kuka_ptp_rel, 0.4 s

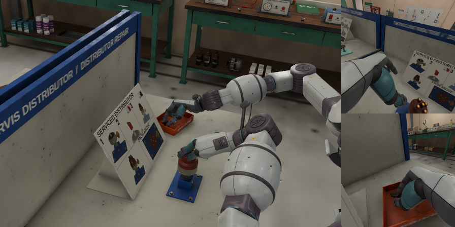R joints 125 72 -103 103 38 -40 121, 861 -433 25, 49 46 -74, 69 -73 0, 7, tips 23 40 154, 23 78 155, 9 55 81. L joints 127 47 -68 140 53 -104 140, 639 75 273, 46 -48 -74, -71 -70 1, 53, tips 21 -7 153, 22 -108 155, 9 -54 93. Torso joints 286. Camera 505 1035 1005, 19 -83 -53, -96 -27 8

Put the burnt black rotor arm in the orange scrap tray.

R: GRIP(11.3)
R: SET_thumb({thumb_x -0.2, thumb_y -3.6, thumb_z 0.2})
R: SET_index({index_x -1.1, index_y 3.5, index_z 0.2})
